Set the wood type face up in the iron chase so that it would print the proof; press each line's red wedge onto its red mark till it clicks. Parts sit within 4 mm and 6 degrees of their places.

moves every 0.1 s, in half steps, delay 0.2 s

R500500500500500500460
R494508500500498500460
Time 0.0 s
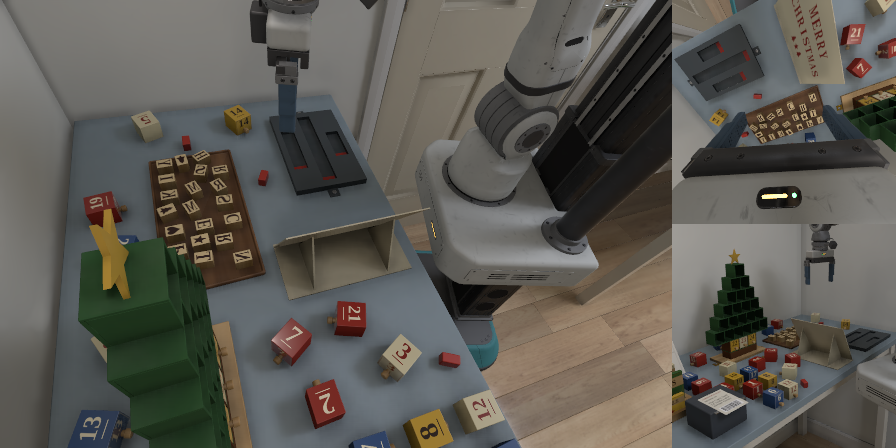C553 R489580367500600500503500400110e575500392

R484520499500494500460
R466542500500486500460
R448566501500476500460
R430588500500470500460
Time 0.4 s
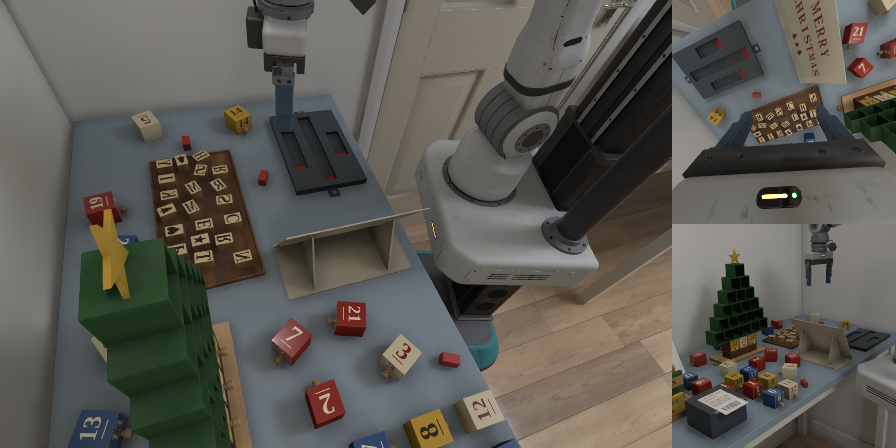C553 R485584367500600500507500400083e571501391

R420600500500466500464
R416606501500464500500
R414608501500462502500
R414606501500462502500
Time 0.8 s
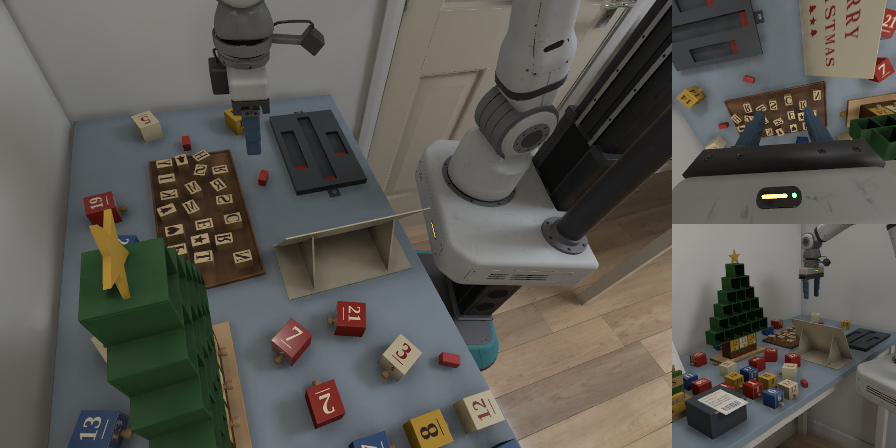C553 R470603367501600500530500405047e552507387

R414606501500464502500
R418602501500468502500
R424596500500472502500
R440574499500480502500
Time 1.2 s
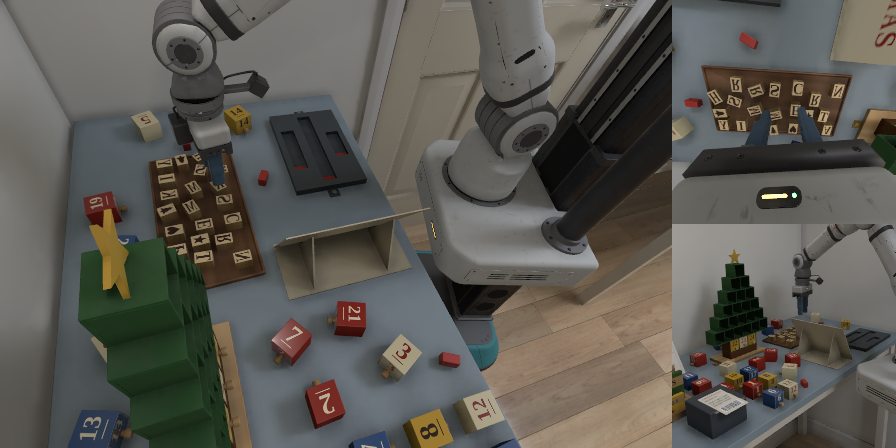C553 R453625367501600500552500415038e531520384

R458550500500488502500
R476526501
hold
hold
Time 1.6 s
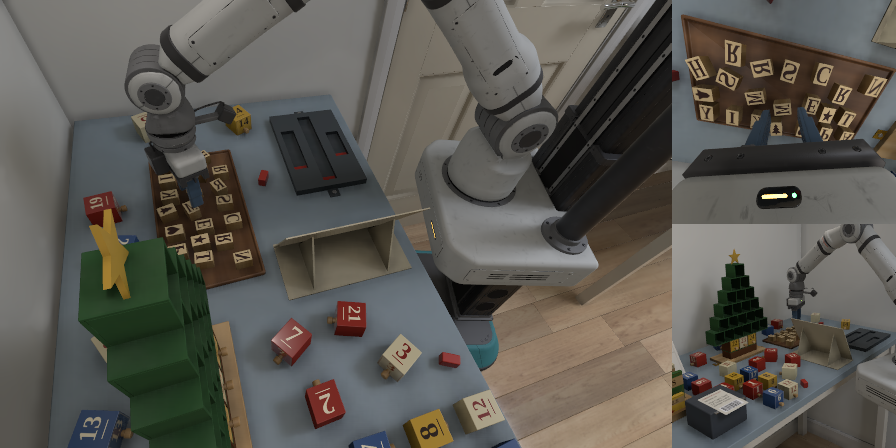C553 R444637367500600500561500421038e521529382

hold
hold
R498520498
R498538498
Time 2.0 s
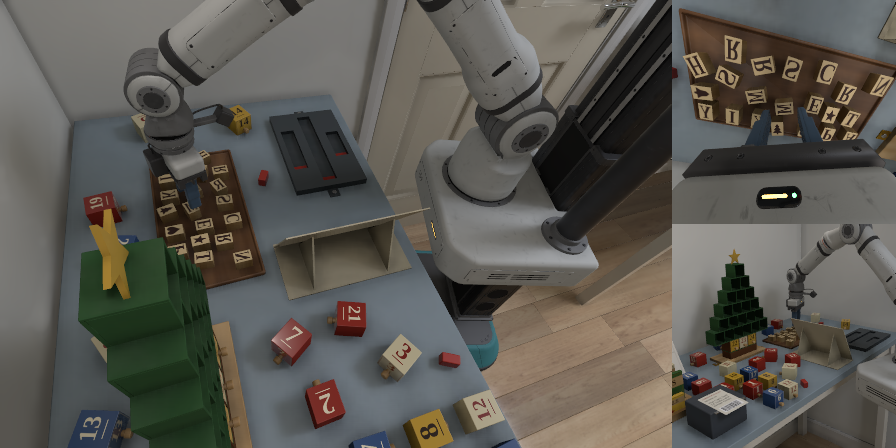C553 R444637367500600500561500420038e521529383

R498542498
R498530500
R500518500
R500510500500502500462
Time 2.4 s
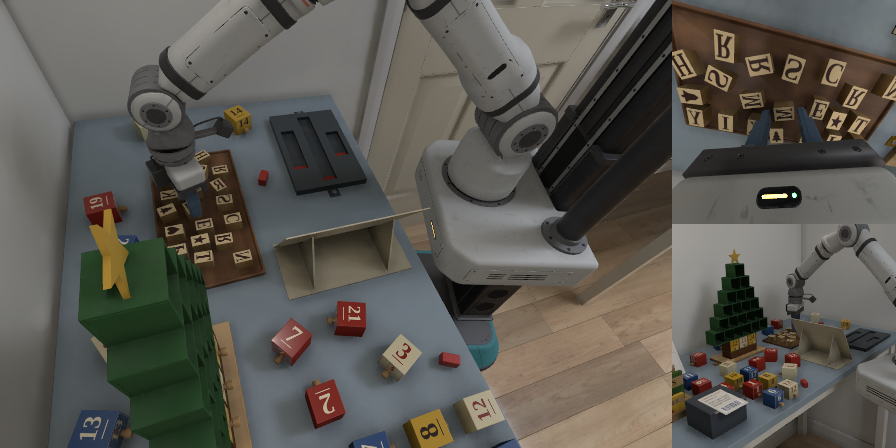C553 R443644367500600500561500420038e518532382

R500504500
hold
hold
hold
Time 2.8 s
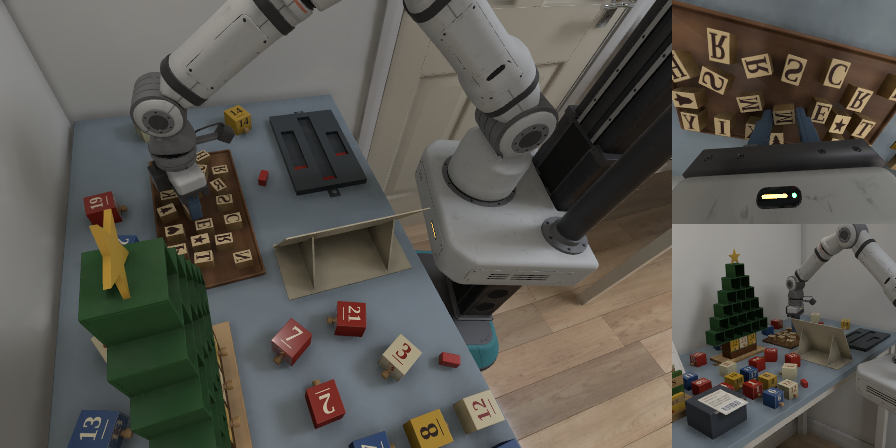C553 R443645367500600500560500420030e517533382

hold
R500498500
R500490500
R500480500
R502462500500498500500
R504450504500496500500
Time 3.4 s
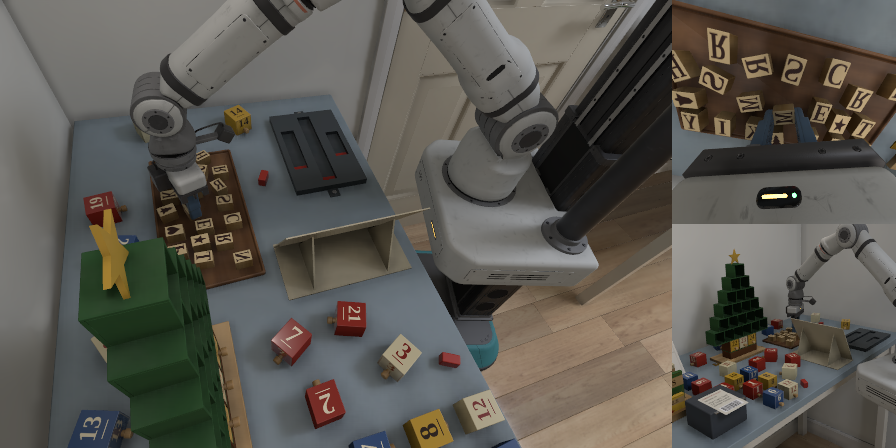C553 R443644367500600500560500420029e518532382

R513446519500488500500
R526450540500476500500
R546464569500458498500
R563480590500442498500
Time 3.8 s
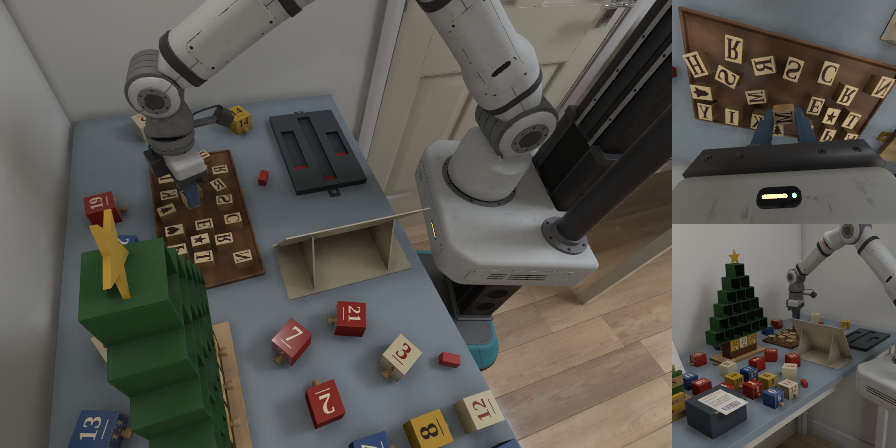C553 R445635369500600500564500424029e524526384

R572492606500434500500
R576496610500430500500
R578498613500428500500
R578500613502428498500
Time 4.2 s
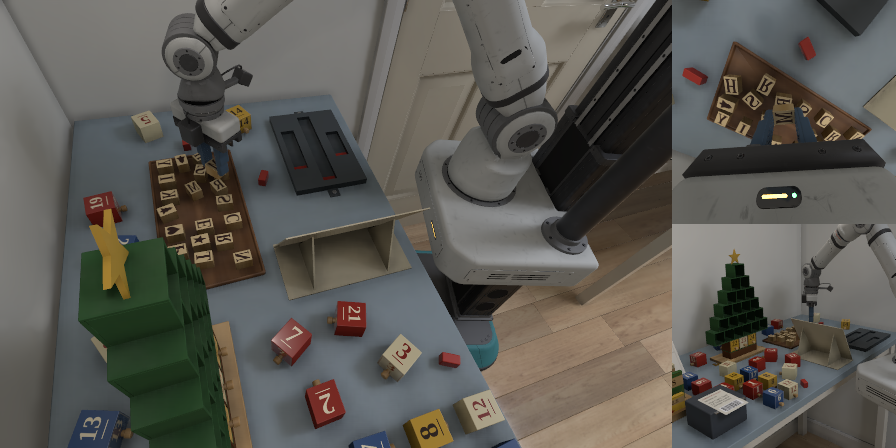C553 R457631387500600499589500455029e534517394

R578504613502428500500
R576506610502430500500
R568514602502440500500
R561520590502454498500
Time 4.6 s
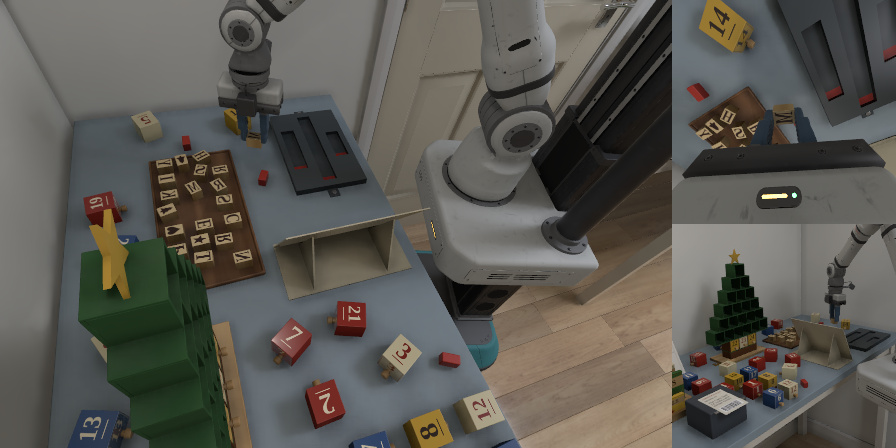C553 R473631410500600499600500503029e544511403

R544522565500472498500
R528516542500486500500
R513508519
hold
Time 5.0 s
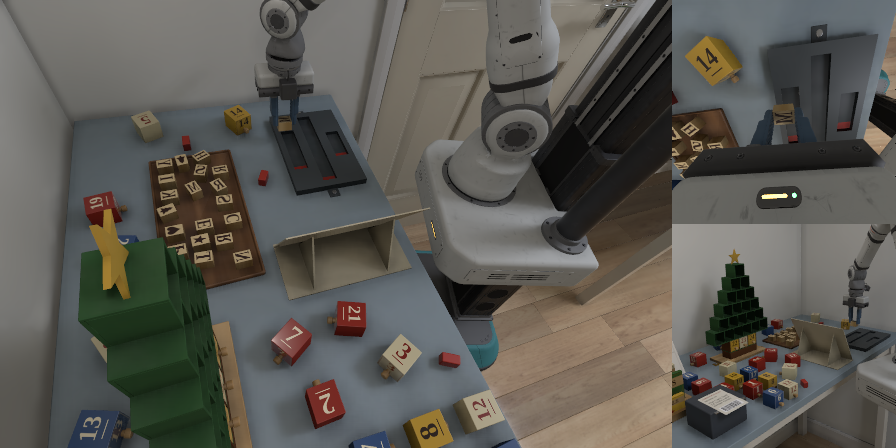C553 R484635426500600499595500531029e547510409

hold
R500500500
hold
R500508502
R498522502
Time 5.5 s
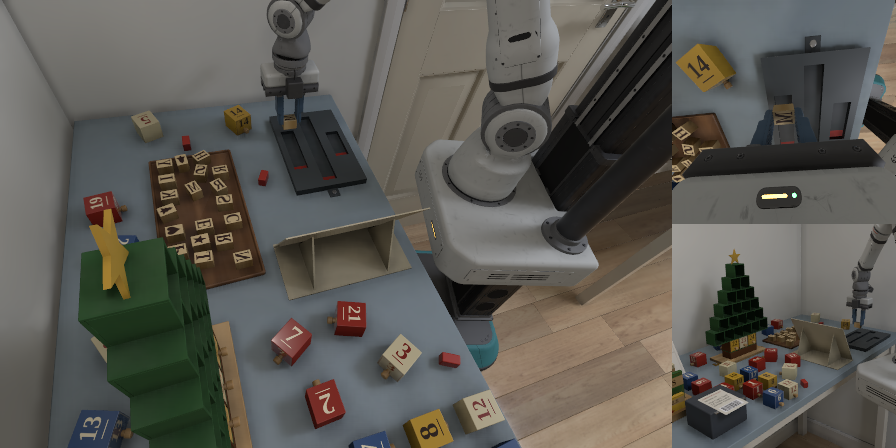C553 R485636427500600500595500532029e547510410

R498532502
R498532502
R500524500
R500520500
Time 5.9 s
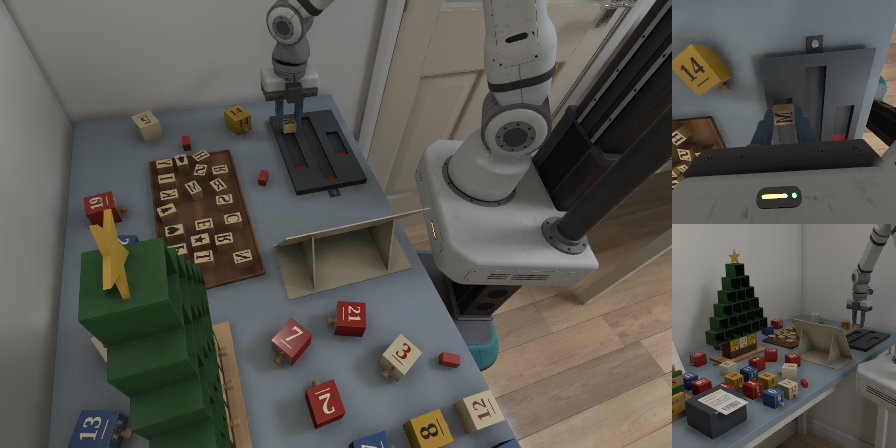C553 R485640428500600500595500532029e543512411

R500516502
R500512504
R500506504
hold
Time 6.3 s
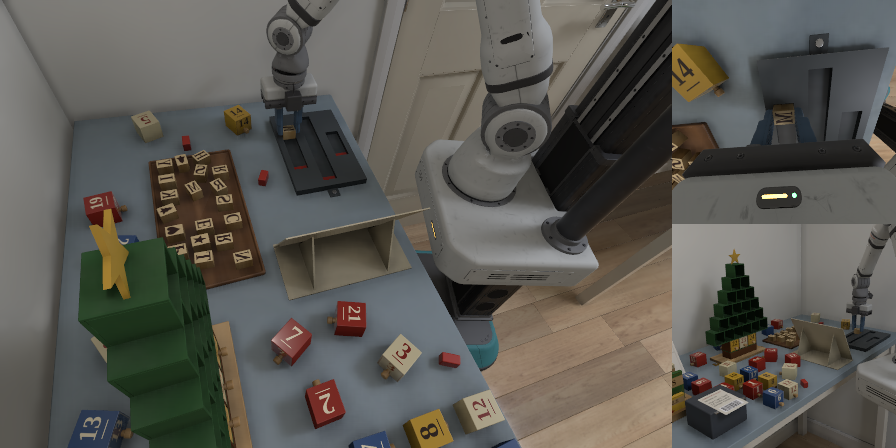C553 R485644428500600500595500532029e541514412

hold
R498500502500500500510
R498500500500500500507
R500500500
hold
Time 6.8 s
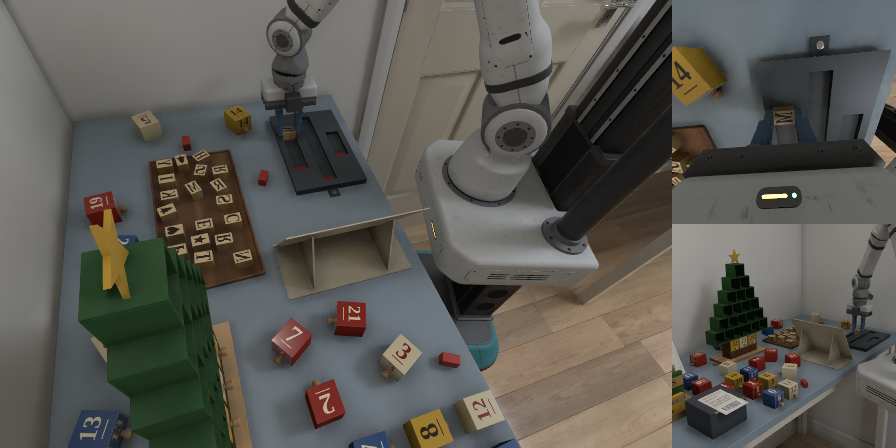C553 R484645429500600500595500532031e540514412

R500498500
R500492500
R500482500
R498466494
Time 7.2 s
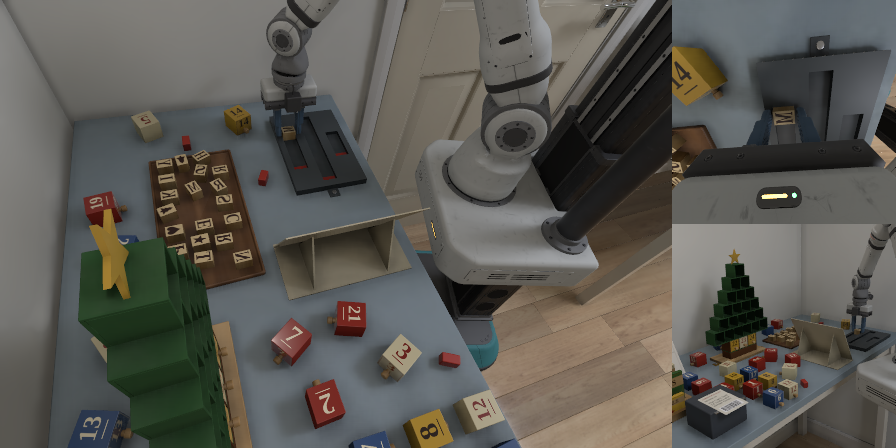C553 R484644429500600500595500532036e541514412

R493454484
R480454457
R468464432
R455478405
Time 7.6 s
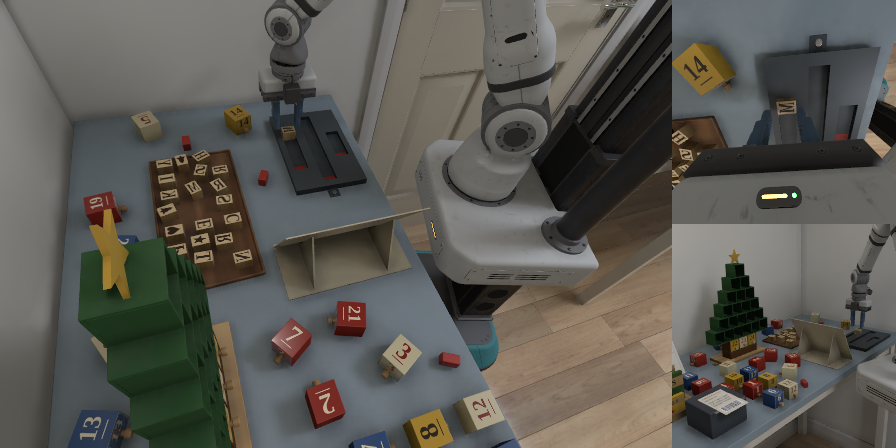C553 R483637425500600500595500532036e545511409

R448490387500498500503
R447498377
R445500377
R445500377
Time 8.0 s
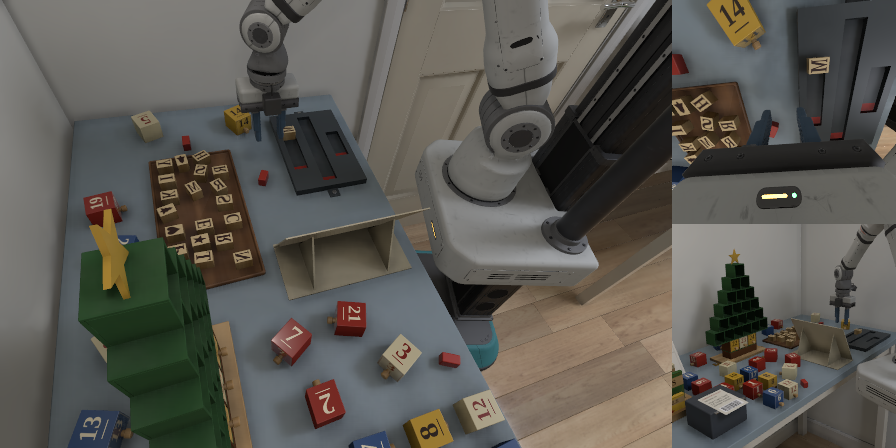C553 R473634404500600500595500533036e541512400

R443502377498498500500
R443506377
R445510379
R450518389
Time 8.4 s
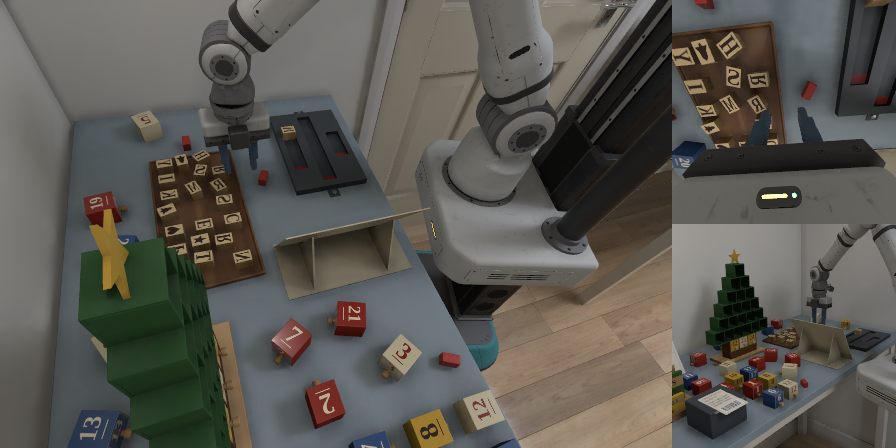C553 R462634379500600500594499533039e533518389

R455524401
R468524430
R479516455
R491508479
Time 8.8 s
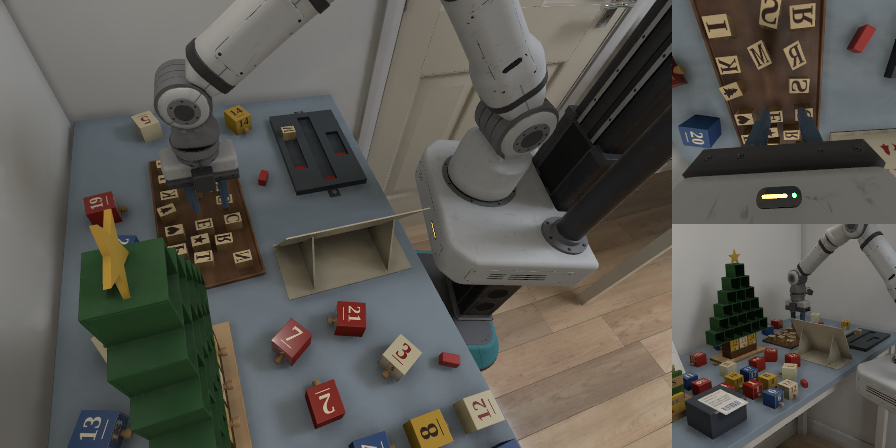C553 R453638359501600500594499533039e525526379

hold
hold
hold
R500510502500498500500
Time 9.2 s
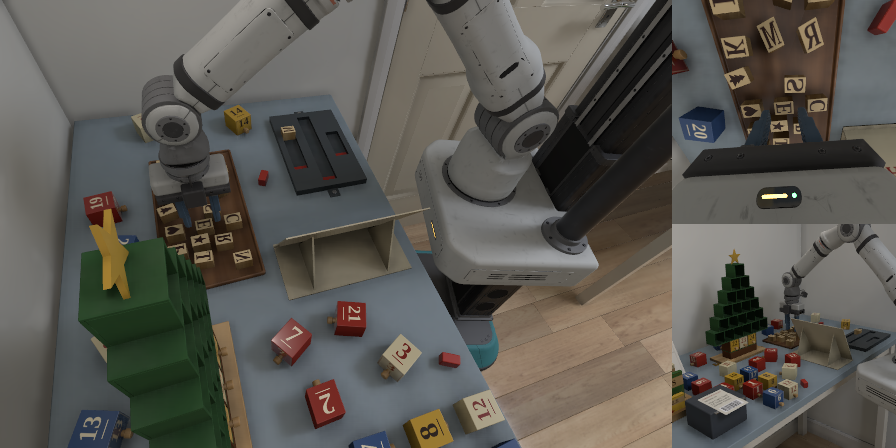C553 R451639356500600500594500533039e524527377

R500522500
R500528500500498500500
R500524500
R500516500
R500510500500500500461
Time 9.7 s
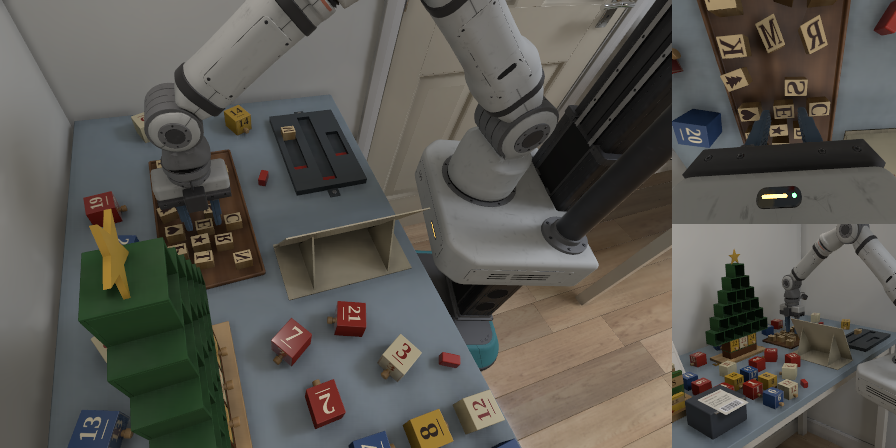C553 R451643356500600500594500535039e522529377

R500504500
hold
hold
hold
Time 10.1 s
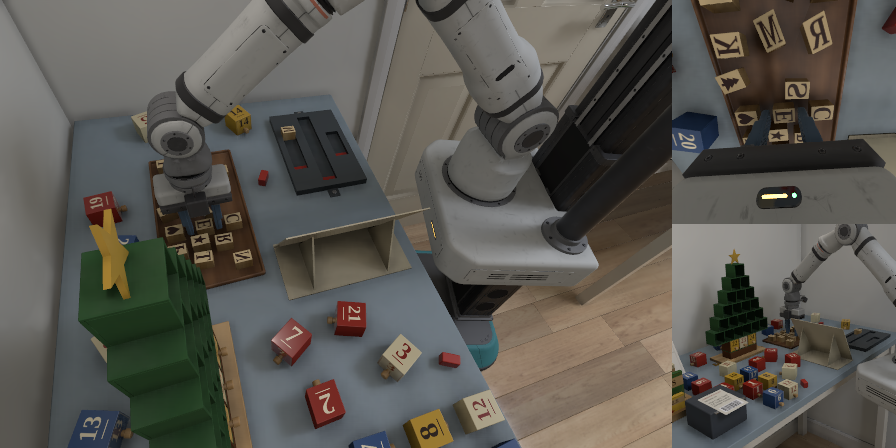C553 R451645356500600500594500535031e522530377

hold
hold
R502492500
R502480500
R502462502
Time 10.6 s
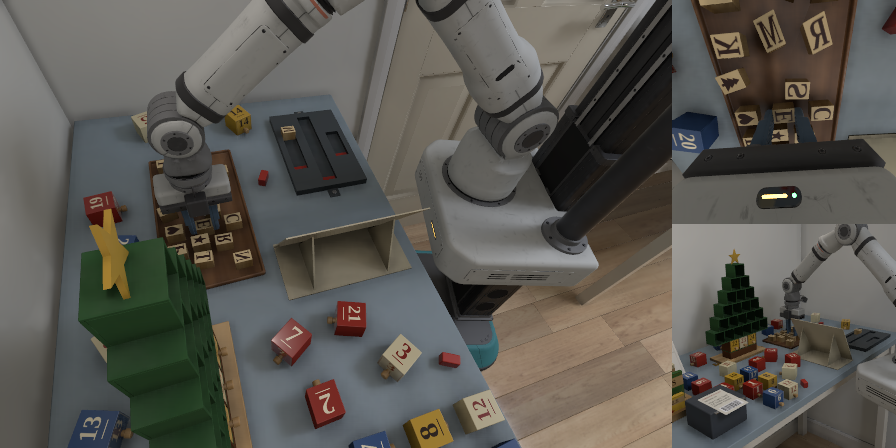C553 R451645356500600500594500535029e522529377

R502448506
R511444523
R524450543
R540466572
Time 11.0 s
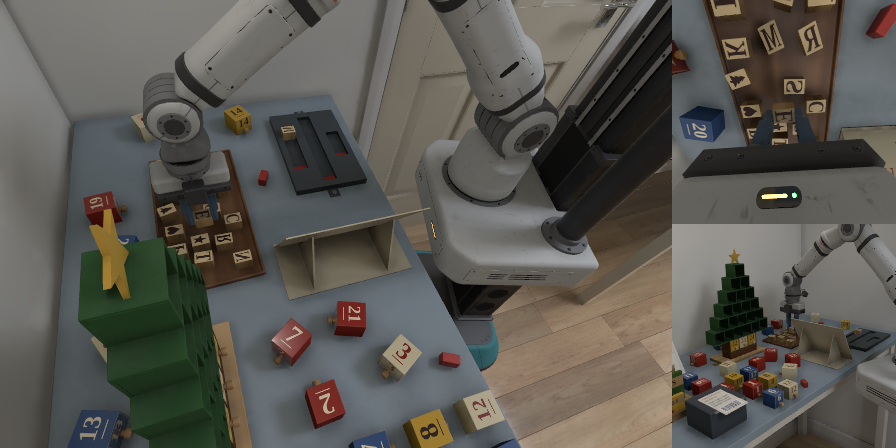C553 R452636358500600500594500535029e526525379

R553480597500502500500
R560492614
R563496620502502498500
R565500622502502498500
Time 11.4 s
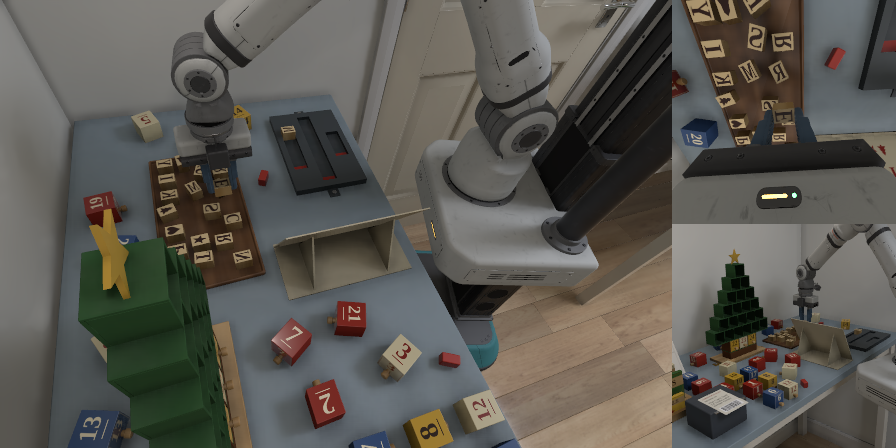C553 R462631376500600499594501534029e535516388

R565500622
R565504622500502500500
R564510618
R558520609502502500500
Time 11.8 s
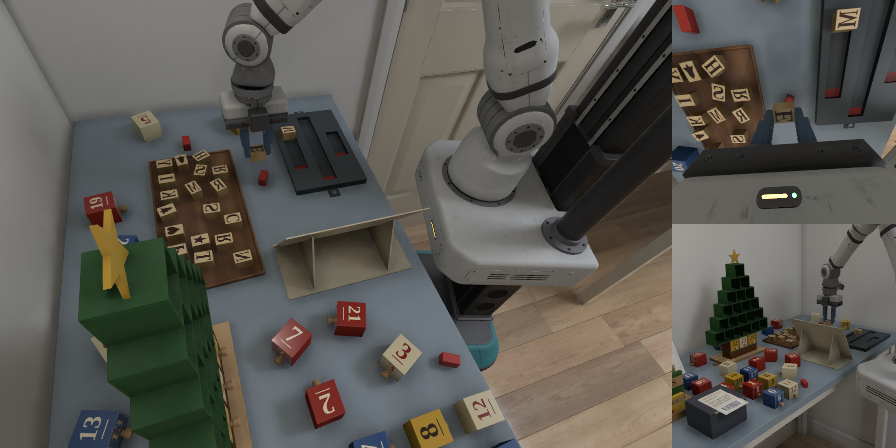C553 R475631400500600499595500533029e544511398

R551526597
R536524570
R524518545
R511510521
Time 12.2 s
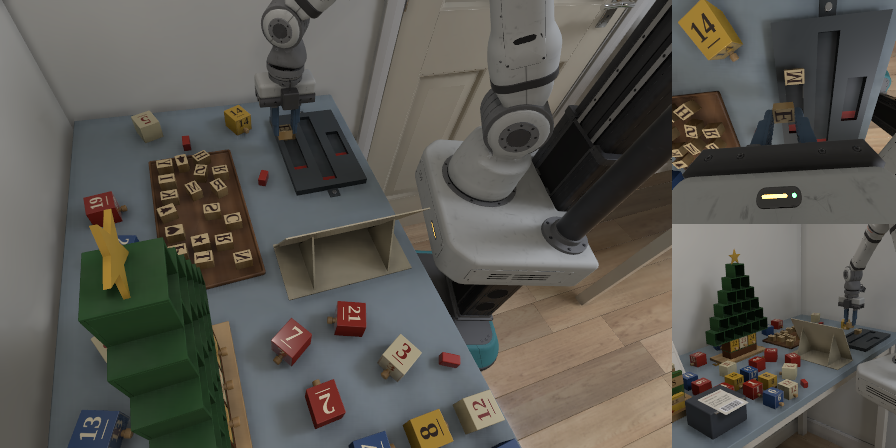C553 R485636419500600499595501532029e547509406

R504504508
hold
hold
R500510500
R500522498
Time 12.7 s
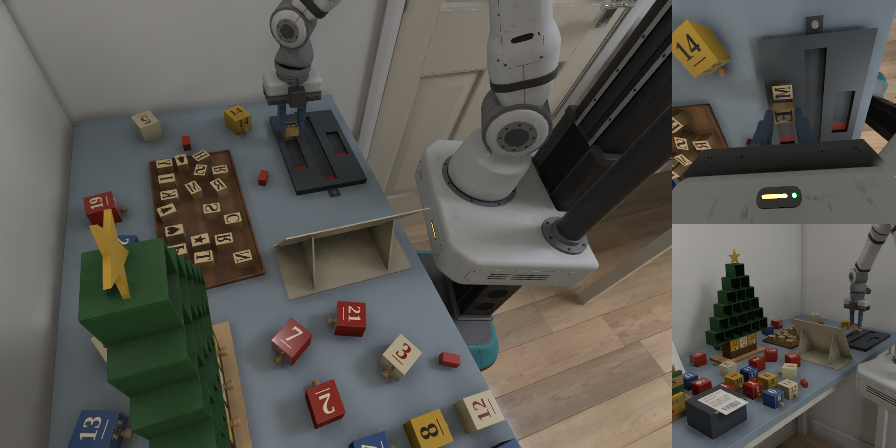C553 R487637422500600500595500532029e547509407

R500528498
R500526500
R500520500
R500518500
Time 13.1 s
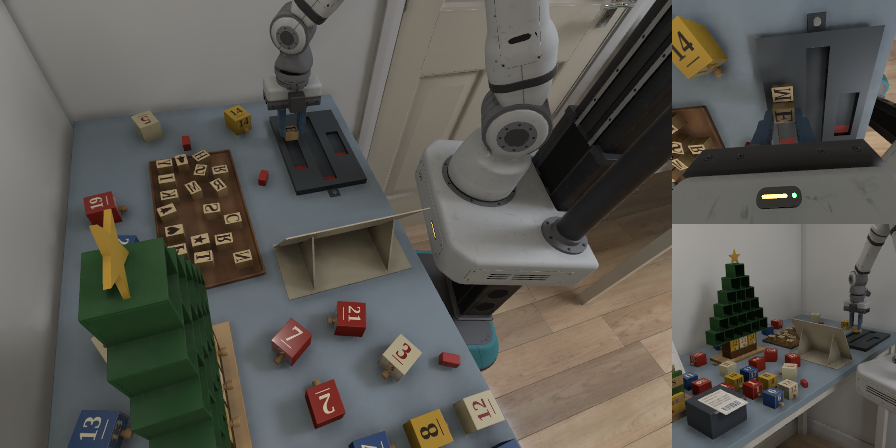C553 R487641422500600500595500532029e544511408

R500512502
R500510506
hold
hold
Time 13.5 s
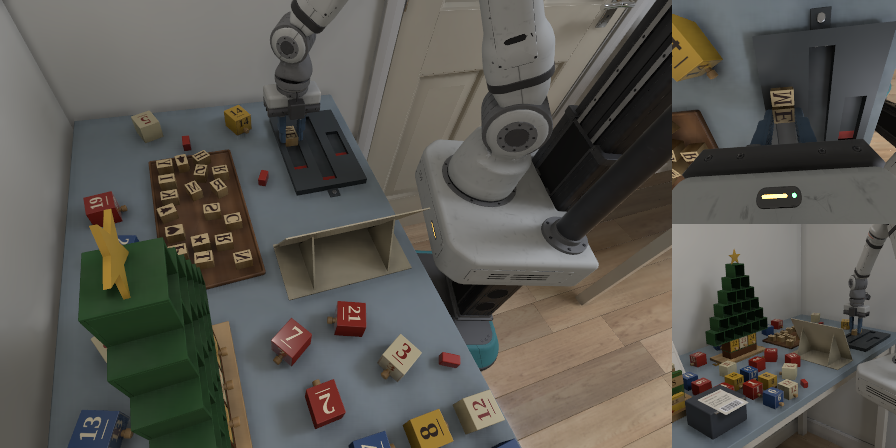C553 R487644422500600500595500532029e542512409

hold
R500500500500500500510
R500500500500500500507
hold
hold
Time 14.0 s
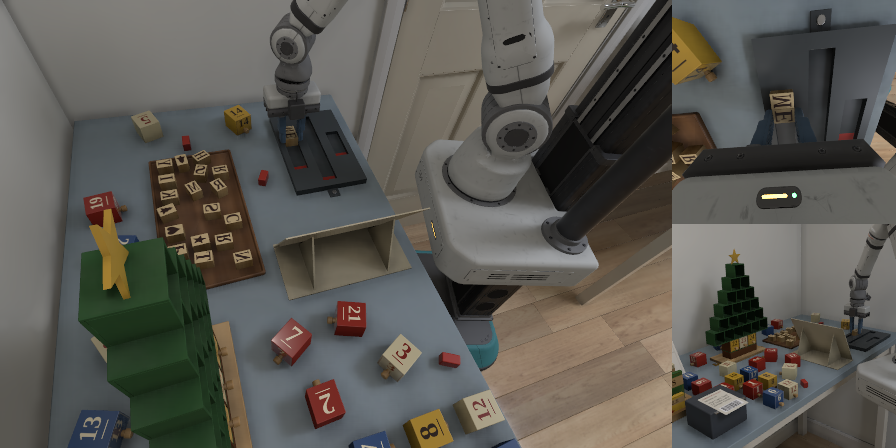C553 R486645423500600500595500532029e542513409

R500498500
R500492500
R498482500
R496468498500504500500
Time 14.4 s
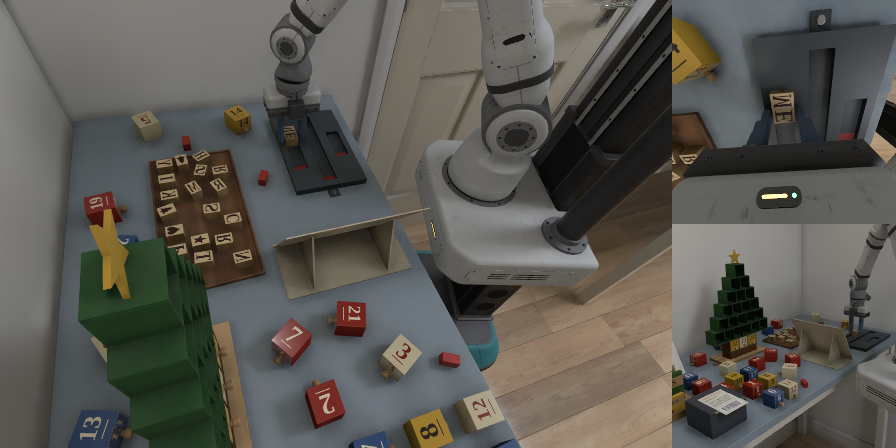C553 R486644423500600500595500532036e542512409

R492458492500512500500
R483456479500532500500
R470462466500552500500
R455476451500572500500
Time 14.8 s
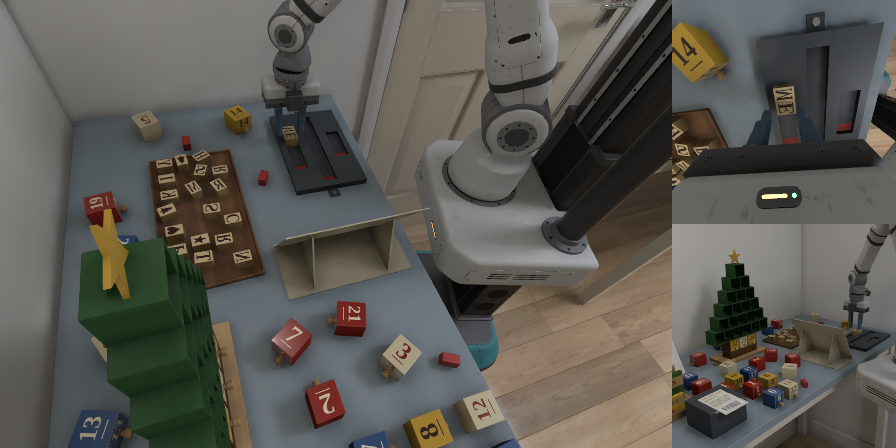C553 R485637421500600500598500522036e546510407

R447490443500588500503
R443498437500598500500
R442500435500600500500
R442500435498600500500
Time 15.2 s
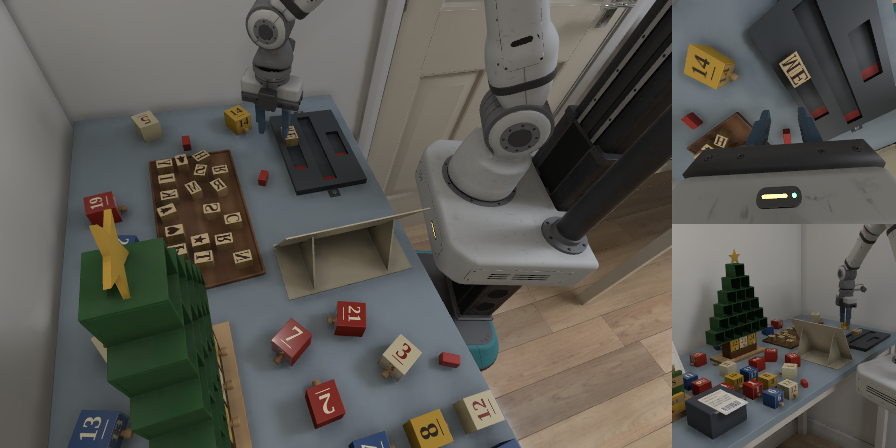C553 R475634410500600500594500466039e542512402

R442500435498600500500
R442500435500600500500
R440500435500600502500
R442500435500600502500
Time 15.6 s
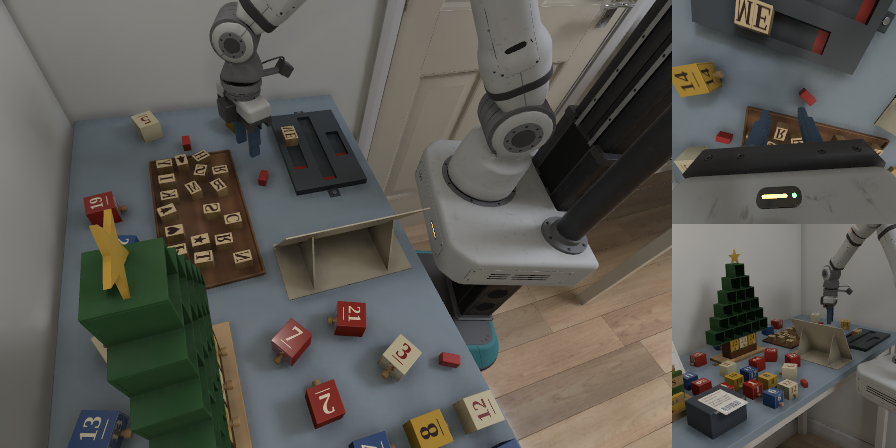C553 R463634397501600500550500414039e535516397

R441500437500600502500
R442500435500600500500
R442502435498600500500
R440506435498598502500
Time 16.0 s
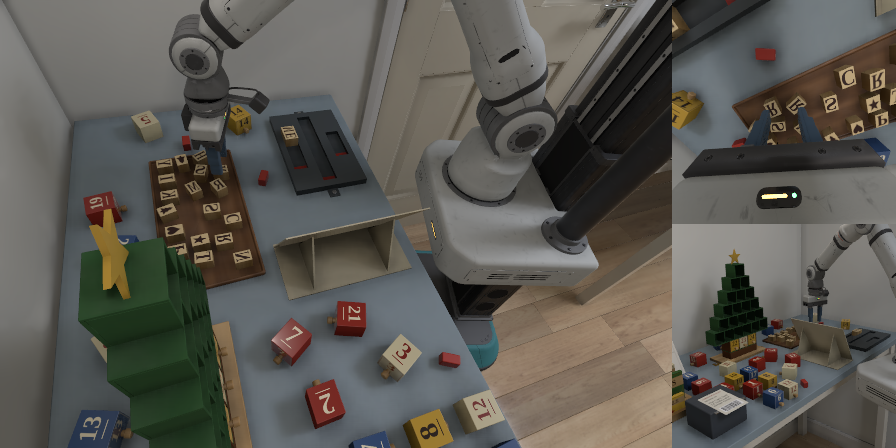C553 R451634384500600501483501401039e527522391

R440510435500594502500
R443518437500580500500
R447522441500562500500
R460520456498538502500
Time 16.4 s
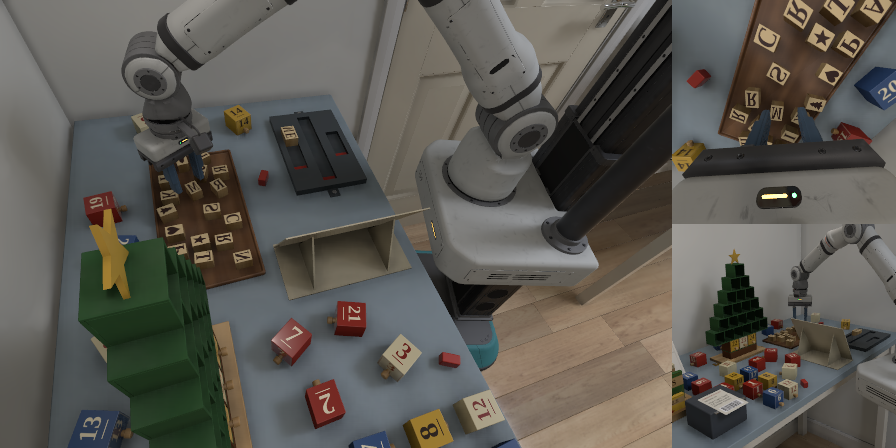C553 R439636371501600501428501431039e518531384

R474514468500518502500
R487506487
R494504496
hold
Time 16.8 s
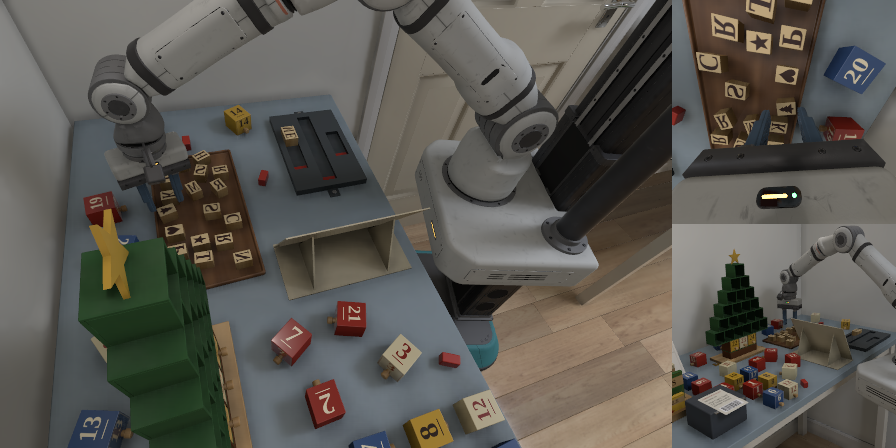C553 R433639364500600501416501445039e514538380

hold
hold
R502510500
R502520500
R500528500
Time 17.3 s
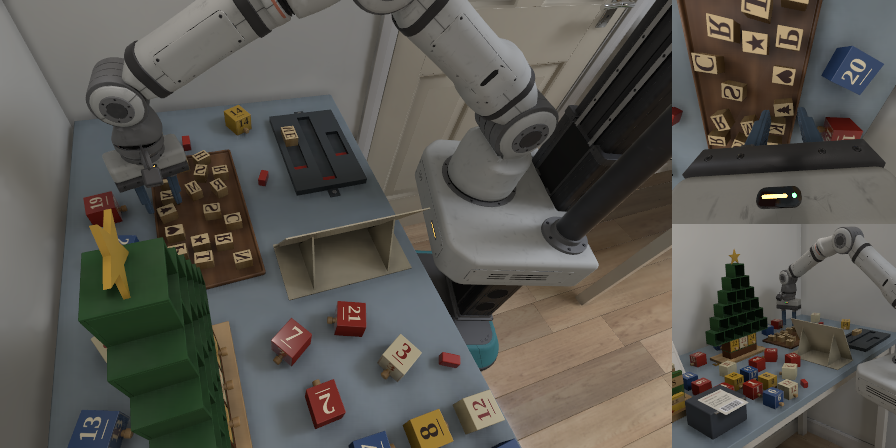C553 R433639364500600500417500445039e513538380

R500524500
R500518500
R500510500498500500461
hold
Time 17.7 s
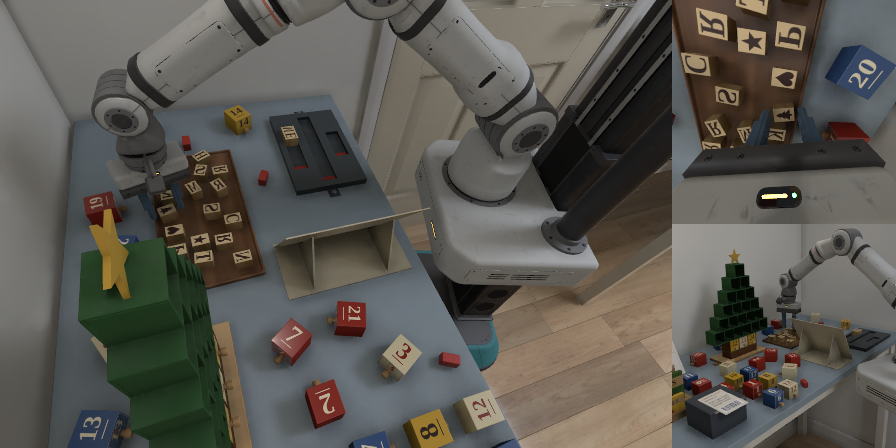C553 R433644364500600500417500445039e512540380

hold
hold
hold
hold
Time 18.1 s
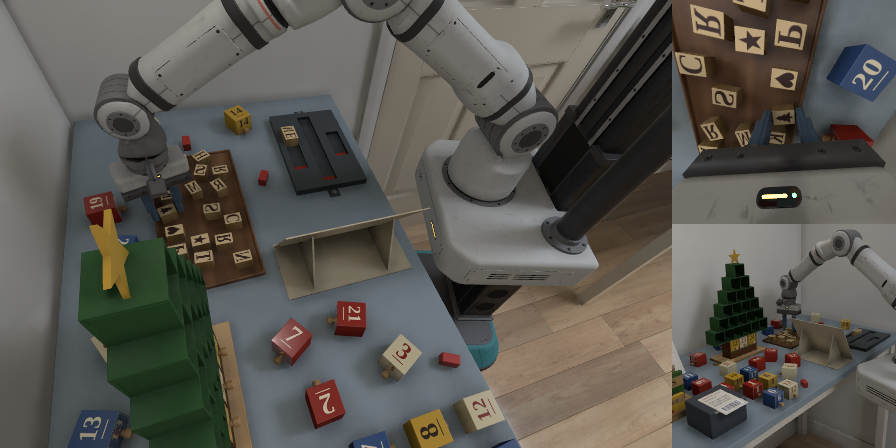C553 R433645364500600500417500445030e512540380

hold
R500492500
R500480500
R502462502
R506448504500496500500
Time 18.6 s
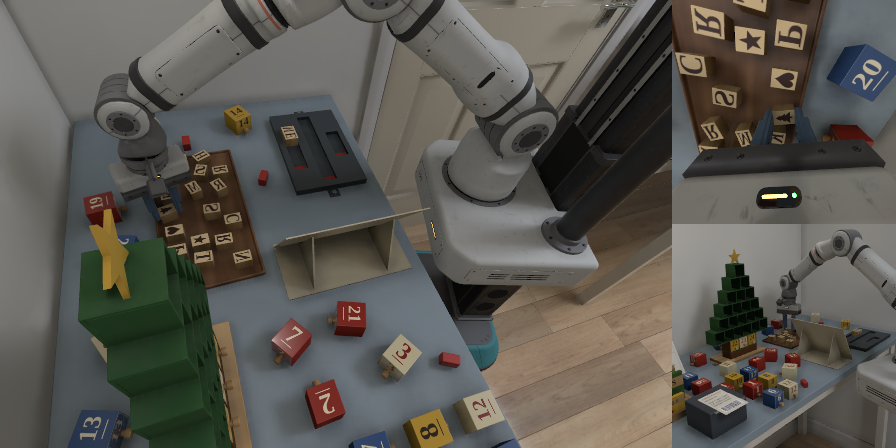C553 R433644364500600500417500445029e512540380

R517444515500480500500
R532450528500462500500
R557464549500436500500
R575480564502416500500
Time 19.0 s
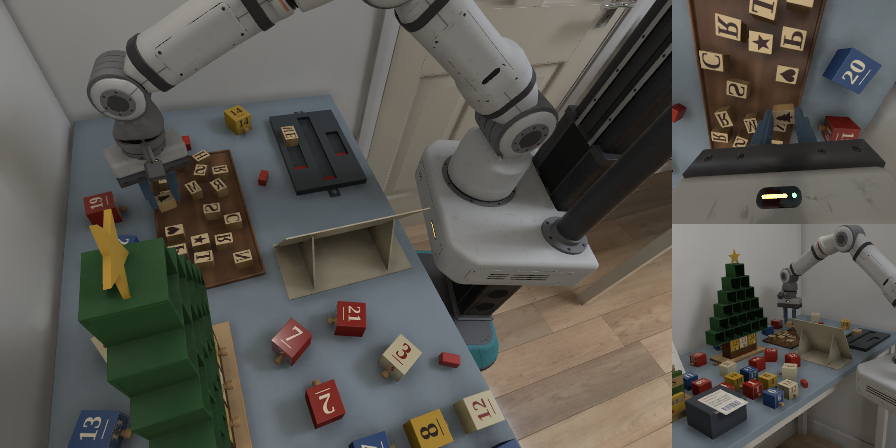C553 R435635366500600500422500438029e517533382

R586490573502402500500
R590496577500398498500
R592498577500396498500
R592500579500394498500
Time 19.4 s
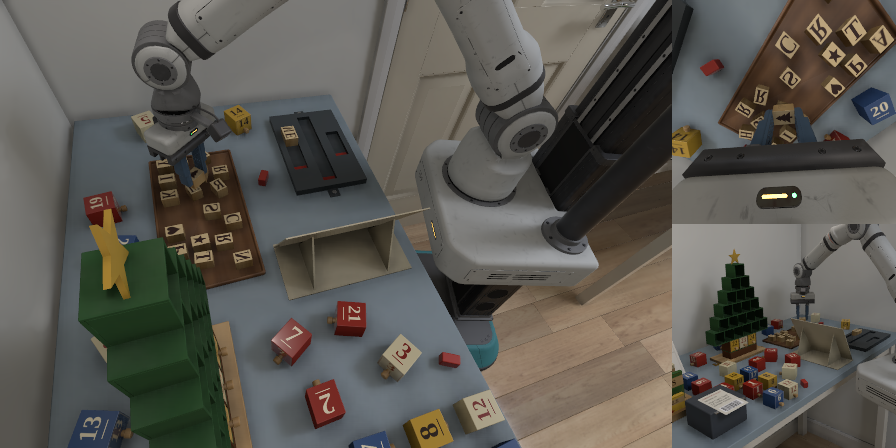C553 R450631378499600500470500405029e529521390

R592500577502394500500
R592500579502394500500
R592498579502394500500
R592498579502394498500
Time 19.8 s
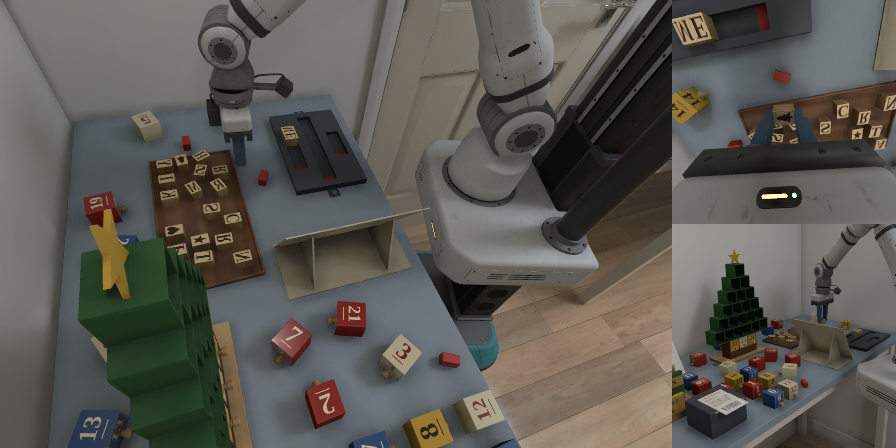C553 R468631394499600499541500409029e541512397

R590498577502394498500
R590500577500394498500
R590504579500396500500
R590510579500402500500
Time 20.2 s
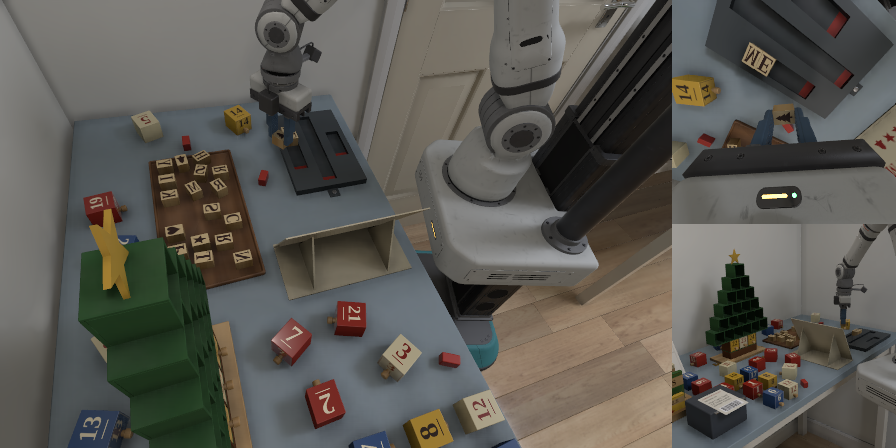C553 R487631410500600500592500460029e553506402

R586520573502420500500
R576526566502440498500
R557524549502464498500
R536516534
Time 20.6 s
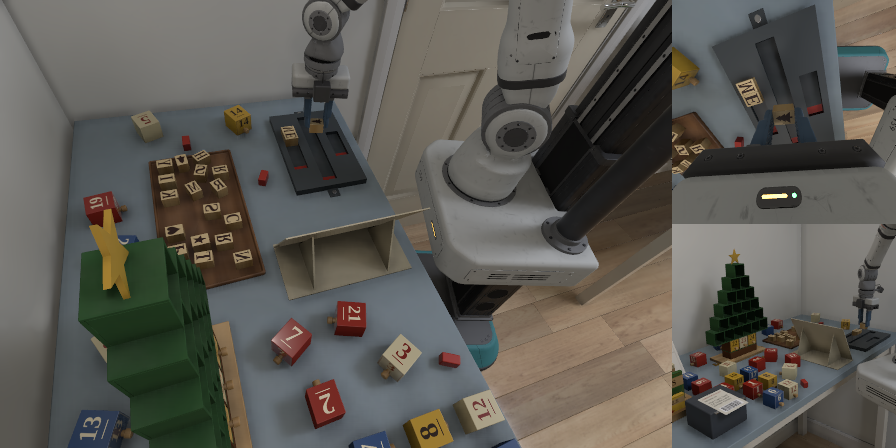C553 R504634425500600499598501521029e561504407

R517508515502496500500
R506504506
hold
hold
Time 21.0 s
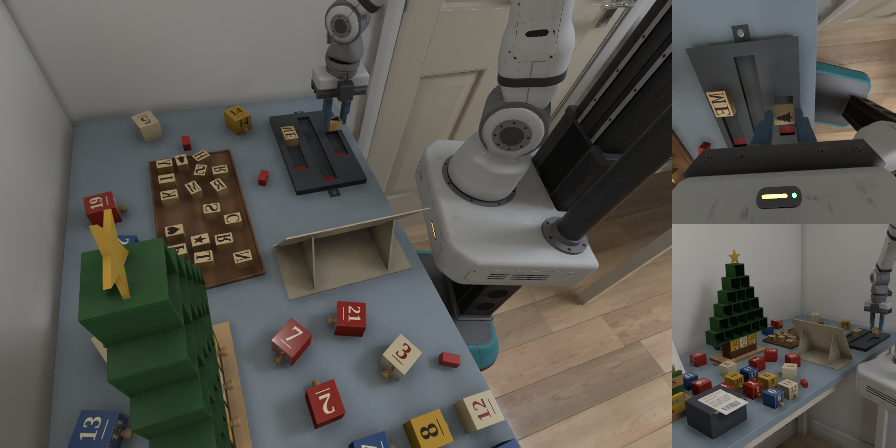C553 R511637431500600500595500532029e562504409

R500510500
R500522500
R500528502
R498526502
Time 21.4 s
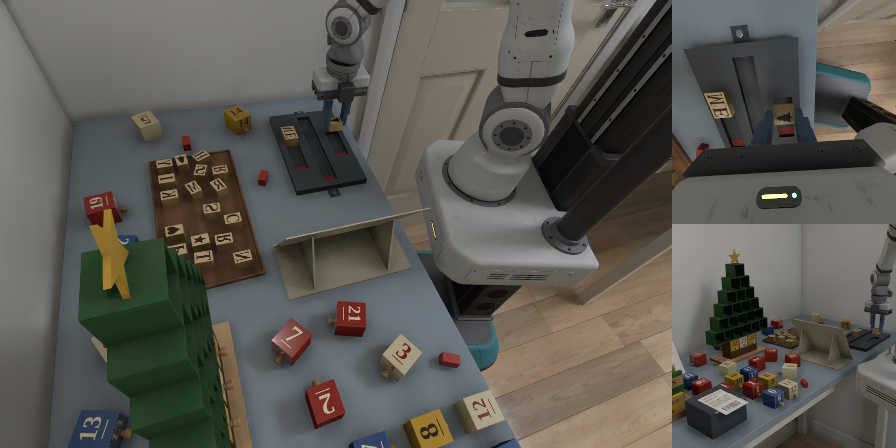C553 R511638431500600500595500532029e562504409

R500522500
R500518500
R500514502
R500510504
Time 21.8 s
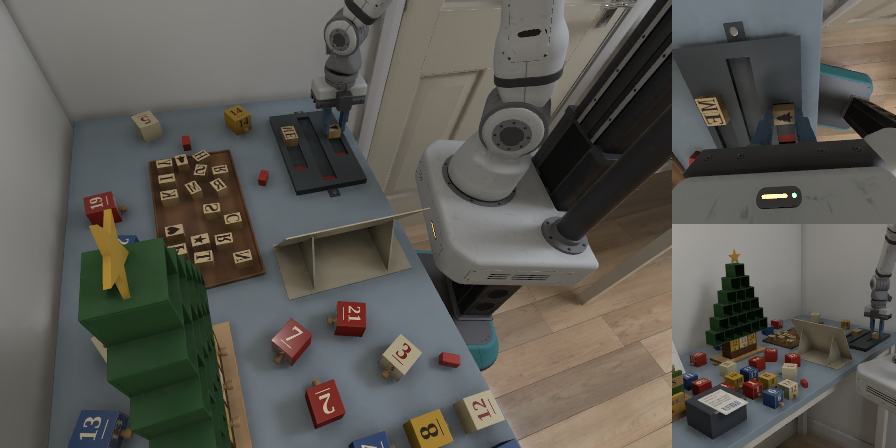C553 R511644431500600500595500532029e556506412

R498504504
hold
R500500502
hold
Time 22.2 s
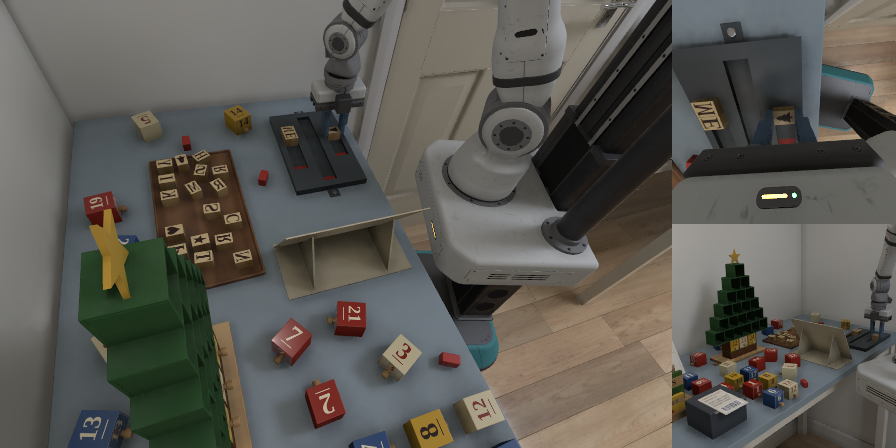C553 R511645432500600500595500532029e555507413

hold
R500500502500500500510
R500500502500500500507
hold
hold
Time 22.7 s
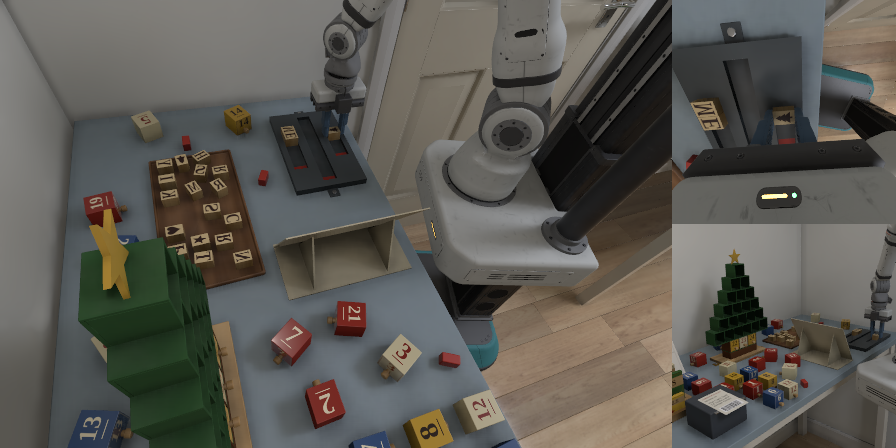C553 R511645432500600500595500532033e555507413

R500494498
R500488498
R498474496
R494462494500504500500
